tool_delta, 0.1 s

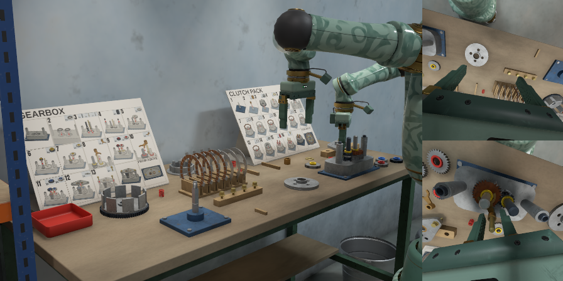R 462 377 1607, 1 100 -1, -34 -1 -94, 32. L 251 248 1361, -1 100 0, -74 0 -67, 110. Base. Camera 466, 0 22 98, 100 0 0

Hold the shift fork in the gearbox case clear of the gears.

R500500500500500500500 L500500500 B500500500
